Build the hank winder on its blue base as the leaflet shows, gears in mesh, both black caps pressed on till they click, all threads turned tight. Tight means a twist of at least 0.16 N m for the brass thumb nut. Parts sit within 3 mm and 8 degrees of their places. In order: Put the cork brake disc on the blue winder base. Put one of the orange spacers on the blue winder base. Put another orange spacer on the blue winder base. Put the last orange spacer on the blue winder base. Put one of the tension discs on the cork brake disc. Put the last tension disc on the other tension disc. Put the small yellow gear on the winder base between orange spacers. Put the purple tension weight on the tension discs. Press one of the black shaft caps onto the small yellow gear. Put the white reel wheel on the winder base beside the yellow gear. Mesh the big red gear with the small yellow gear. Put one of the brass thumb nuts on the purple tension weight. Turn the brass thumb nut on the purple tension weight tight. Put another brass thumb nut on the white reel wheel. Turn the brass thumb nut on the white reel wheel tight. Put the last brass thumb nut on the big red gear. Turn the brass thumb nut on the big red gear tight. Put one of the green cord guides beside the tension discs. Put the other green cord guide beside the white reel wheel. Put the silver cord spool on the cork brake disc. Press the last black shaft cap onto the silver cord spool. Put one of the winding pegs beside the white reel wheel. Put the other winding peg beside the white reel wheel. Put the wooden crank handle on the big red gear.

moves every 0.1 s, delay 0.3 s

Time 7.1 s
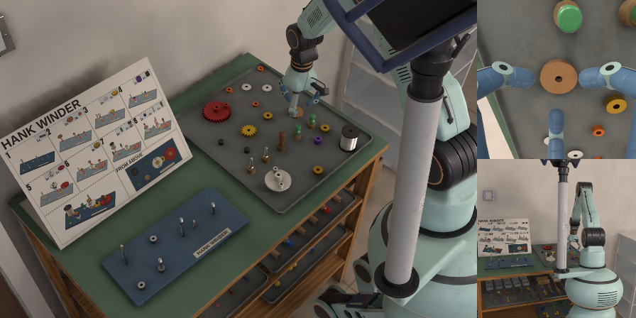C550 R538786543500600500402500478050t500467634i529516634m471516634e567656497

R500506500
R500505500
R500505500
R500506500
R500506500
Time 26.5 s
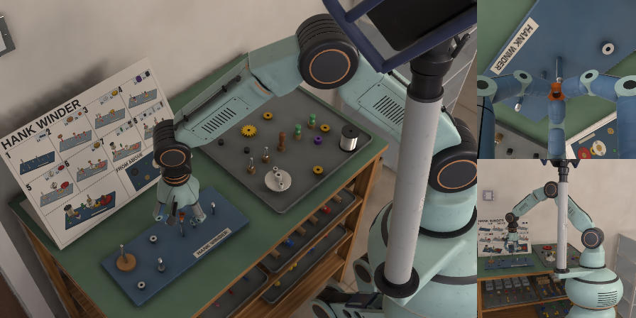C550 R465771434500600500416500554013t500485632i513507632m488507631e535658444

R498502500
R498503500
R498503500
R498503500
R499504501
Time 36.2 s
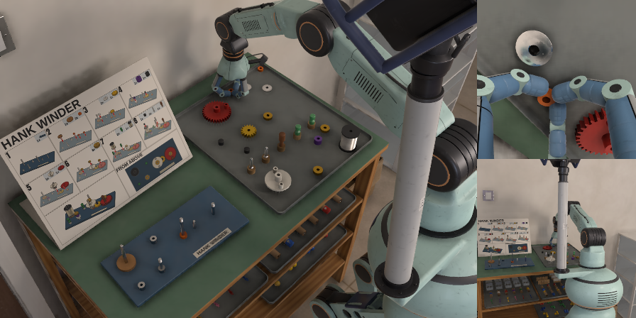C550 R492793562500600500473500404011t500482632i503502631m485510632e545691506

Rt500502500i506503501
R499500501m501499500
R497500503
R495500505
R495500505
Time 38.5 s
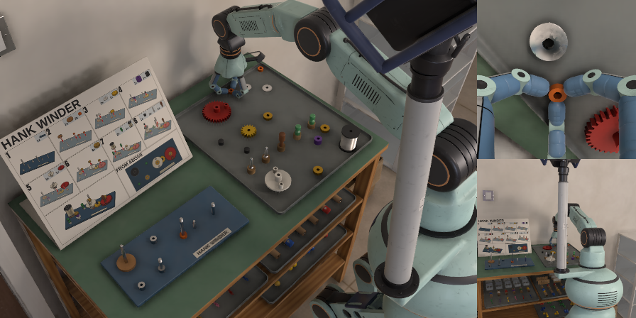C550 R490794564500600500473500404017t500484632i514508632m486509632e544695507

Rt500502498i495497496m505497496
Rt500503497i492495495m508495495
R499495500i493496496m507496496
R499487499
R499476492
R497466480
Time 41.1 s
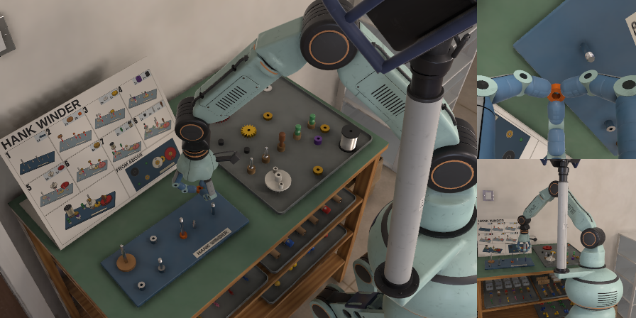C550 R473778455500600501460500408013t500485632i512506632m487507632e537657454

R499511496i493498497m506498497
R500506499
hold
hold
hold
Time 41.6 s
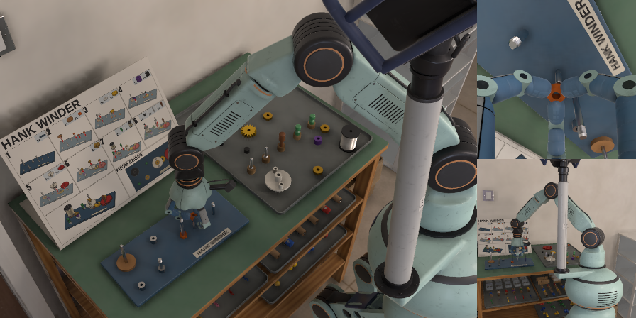C550 R470782441500600500459500409013t500485632i512506632m487507632e533660448

hold
R501502500
R501503499
R501503499
R500503499
R500504500
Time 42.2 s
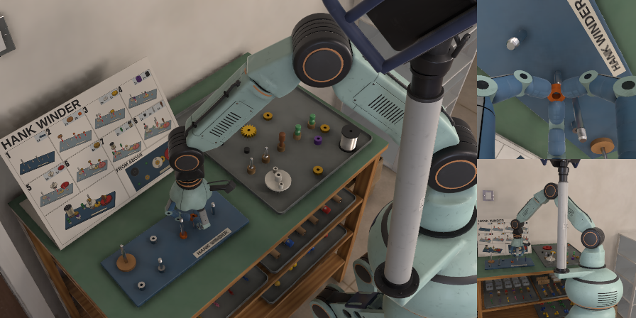C550 R470783441500600500459500409013t500485632i512507632m487507632e533660448

R500504500
R500504500
R500504500
R500504500
R500503500
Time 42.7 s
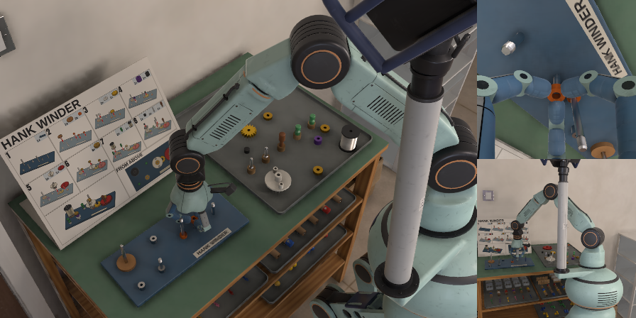C550 R471784440500600500459500409013t500485632i512507632m487507632e533661448

hold
hold
hold
R500505500
R500511500
R500513500
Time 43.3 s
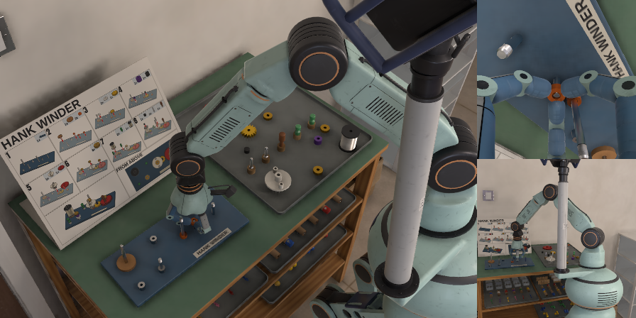C550 R471786440500600500459500409013t500485632i512507632m487507632e532662448

R500512500i493498495m506497496
R500507500
hold
hold
Rt500502499i495498497m505498497
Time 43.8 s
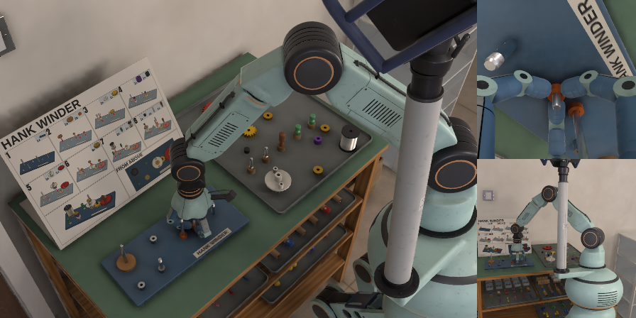C550 R471791440500600500459500409013t500485631i512507632m487507632e530665448

R500499500t500501499i498499499m502499499
R500498500t500499500i501500500m499500500
R500497500t500497500i503502500m497502500
R500490500t500495500i504503500m496503500
R501481501i503502500m497502500
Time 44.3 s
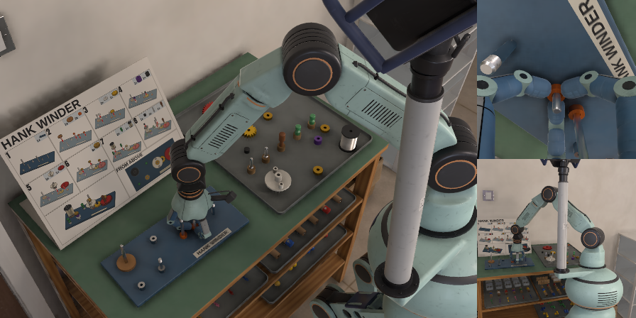C550 R470791440500600500459500409013t500485632i512507632m487507632e530665448

R503471507i503502500
R505466516500499500500i502501500m499501500
R510474532500497500500t500499501i502501500
R516487546500495499500
R519496556500494499500
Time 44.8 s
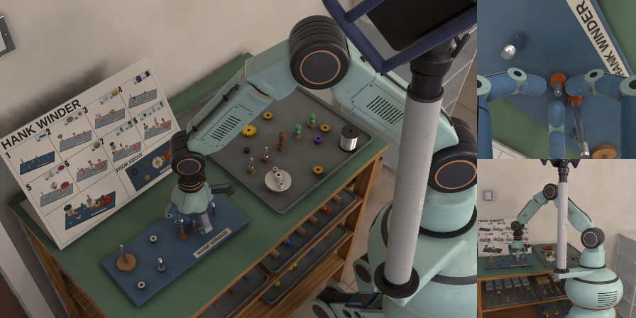C550 R471785441500600500459500409023t500480632i516510632m483510632e533660448

R520499559500494500500
R521500562501494500500
R521500561501494499500
R520500561500494500500
R520500561500495500500
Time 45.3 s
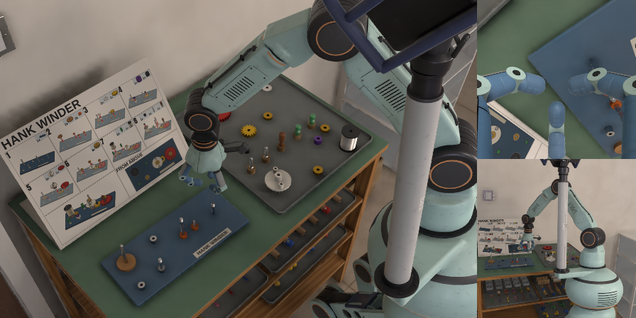C550 R479776466500600499467499406026t500479633i518511632m482510632e542654460

R521500562501495500500
R521500561501494500500
R520500561501494500500
R520500561501494499500
R520500561501494499500
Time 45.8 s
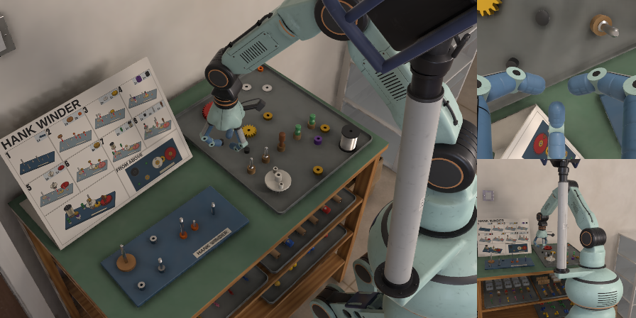C550 R490776500500600499477499403026t500479633i518511632m482510632e548654474

R520500560501494500500
R521500561500494500500
R521500561500494500500
R521500562501495500500
R519500558501495500500
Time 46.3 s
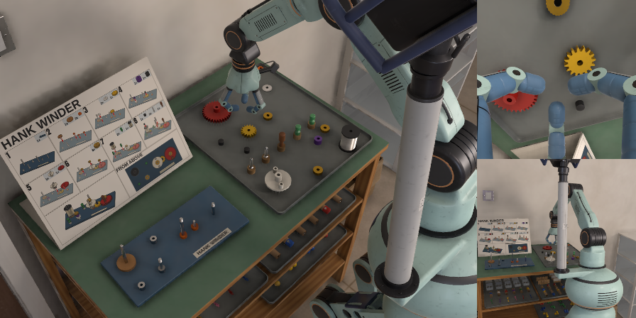C550 R500776533500600500489500401026t500479633i518511632m482510632e552660489

R516500548501495500500
R512501536501496500500
R507504521
R502507508
R500506502
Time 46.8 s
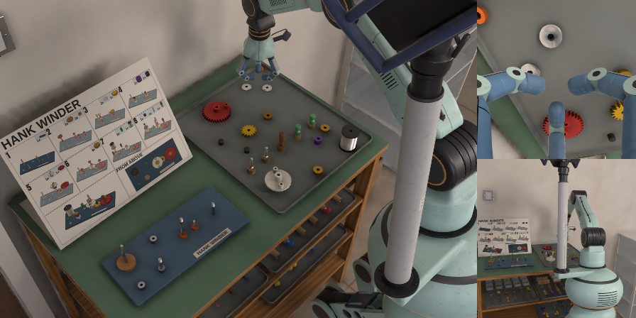C550 R510776564500600499499499400026t500479633i518511632m482510632e556672504

hold
hold
hold
R500500500t500488501i511506501m489506501
R500501500t500485507i517509512m483510512
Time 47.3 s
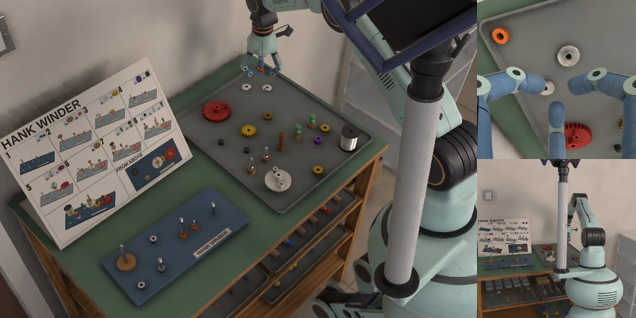C550 R512778570500600500501500400026t500479633i518511632m482510632e557676507

Rt500472513i525514513m475514513
R500501500t500467512i531518511m468518511
Rt500464506i536521504m464520504
Rt500470502i524514502m476514502
Rt500480499i516509499m484509499
hold
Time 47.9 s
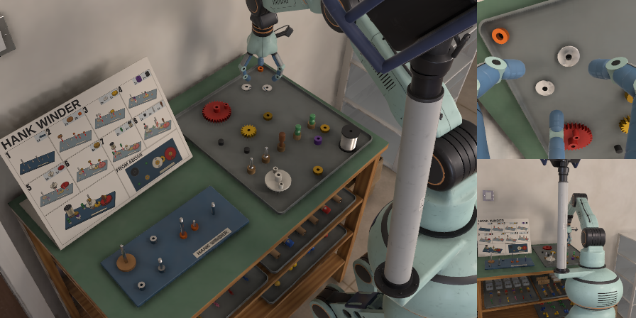C550 R512779570500600500501500400084t500450645i543525646m457525646e557676507

Rt500496499m497502499
hold
R500503500
R500507500
R500513500t500501500
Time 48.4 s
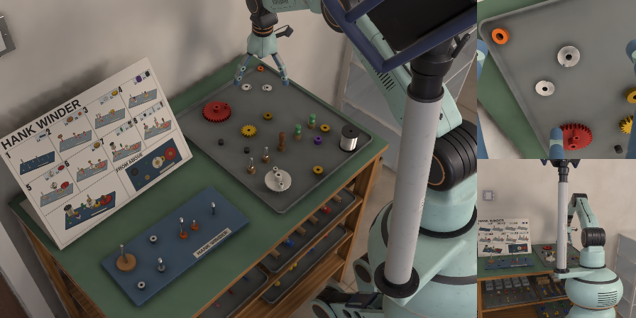C550 R512779570500600500501500400142t500418647i571541647m429541647e557676507

R501517500
R501516500
R500511500
R500506500
R500503500
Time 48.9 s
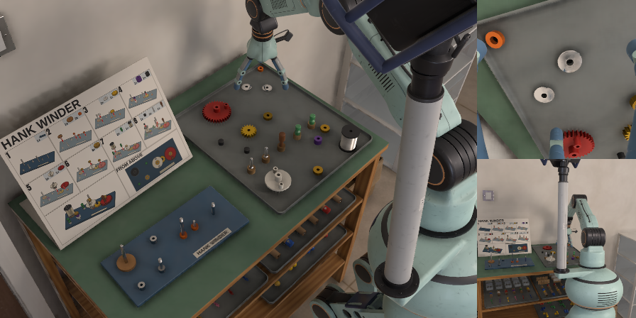C550 R512784570500600500501500400142t500418646i571541646m429541646e556678508

hold
hold
hold
R500501500
R500502500
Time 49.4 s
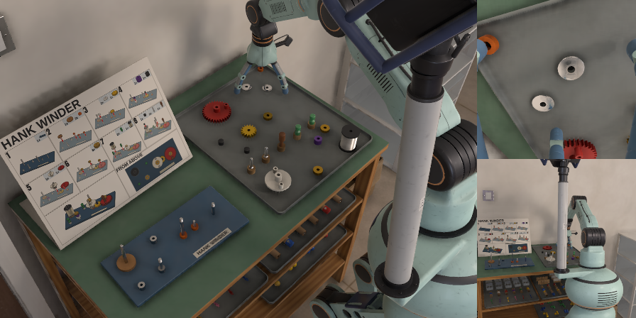C550 R512787570500600500501500400142t500418646i571541646m429541646e556680509

R500503500
R500503500
R500503500
R500503500
R500503500
R500500500
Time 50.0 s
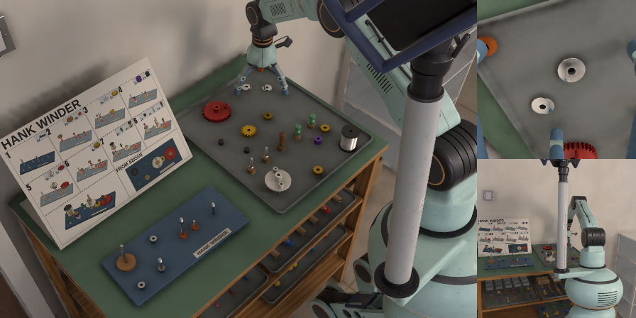C550 R512788570500600500501500400142t500418646i571541646m429541646e555681509

Rt500500501
hold
hold
hold
hold
R500501500
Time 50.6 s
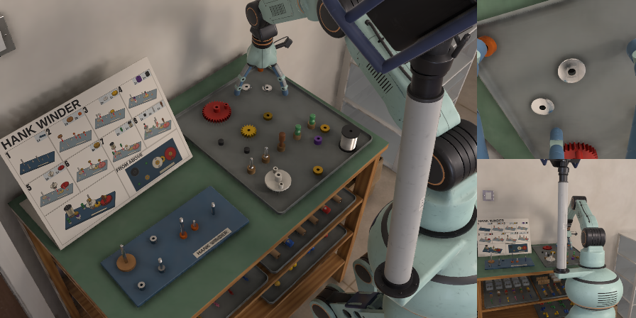C550 R512788570500600500500500400142t500418647i571541646m429541646e555681509

R500502500
R500502498
R500501495
R500501492
R500501490t500501500
R500501489t500502500
R500500489
R500500488
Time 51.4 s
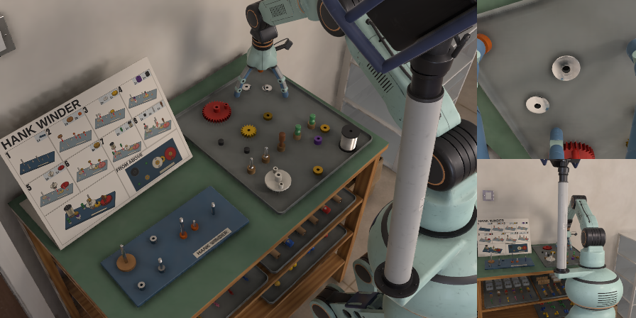C550 R512789568500600501501501400142t500416646i571541646m429541646e555679508

R500501489t500503501
R500501489
R501500489
R501500489t500504501
R500501490t500504501
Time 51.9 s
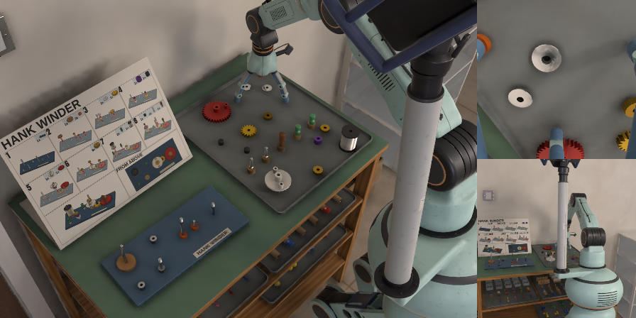C550 R512789562500600501501501400142t500416646i571541646m429541646e555675506

R500501491
R500500493t500504502
R500498496
R500495499
R500490501t500500501
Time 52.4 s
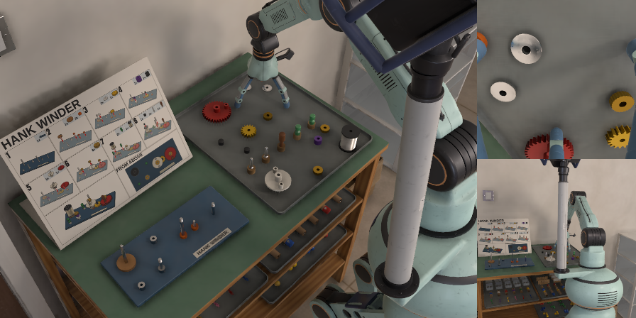C550 R513789557500600501500501400142t500418646i571541646m429541646e555672503

R500488501t500498499
R500492500t500497499
Rt500498499
hold
hold
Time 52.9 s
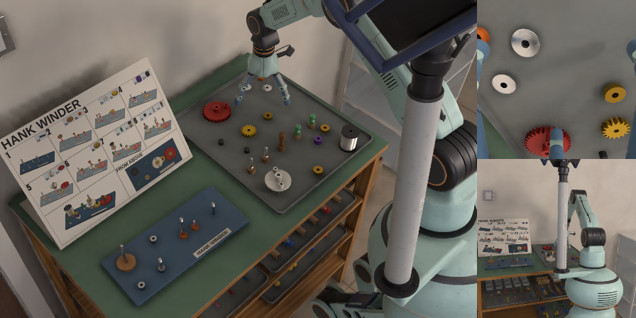C550 R513785556500600500500500400142t500420647i571541646m429541646e556670502

R500494500t500512500i489494500m511494500
R500489500
R500491501500503500500t500511500i491495500m510494500
R500497503500506500500t500507499i491495499m509495499
R500500505500509500500t500506500i490494500m510494500
R500500506500511500500t500505500i490494500m510494500
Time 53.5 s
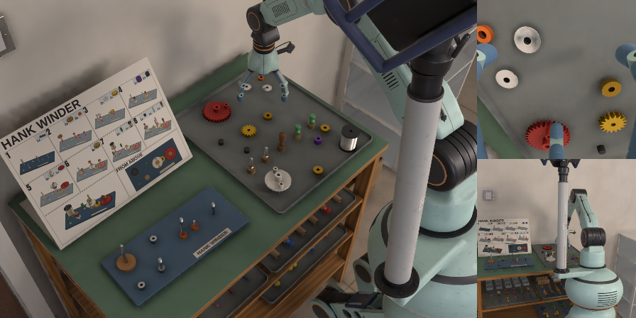C550 R513782556500600500500500400126t500429647i561535647m439535647e556668501

R500500506500512500500t500506500i490494500m511494500
R500500506500512500500t500507500i490494500m510494500
R500501506500513500500t500508500i490494500m510494500
R501501506500513500500t500508500i490494497m510494496
R501500507500513500500t500509500i490494493m510494492
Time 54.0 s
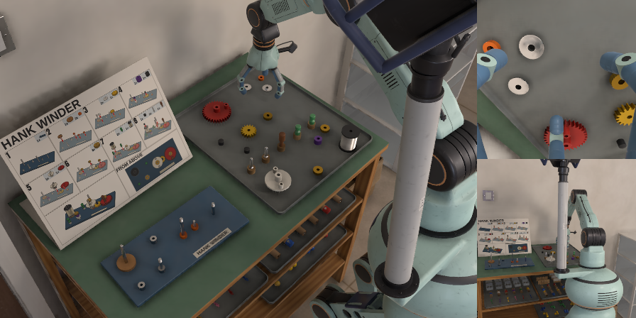C550 R513781559500600500483500401101t500437647i549528647m451528647e557669502

R500499507500513500500t500509500i490494489m512493487
R500500506500512500500t500509499i489494489m510494490
R500500506500512500500t500512493i490494493m510494494
R500500506500513500500t500512489i491495496m509495498
R500500506500513500500t500512488m505497499
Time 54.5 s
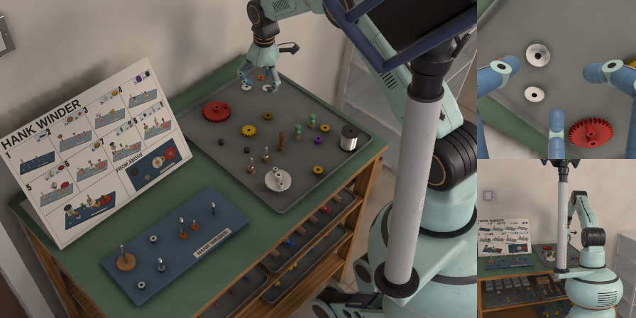C550 R513781563500600500458500409063t500452647i531518638m470517636e557671504

R500500506501513500500t500510492i495497499m504498499
R500500506501513500500t500508496m502499500
R500500506500512500500t500506499
R500500507500512500500t500505499
R501501507500513500500t500500501
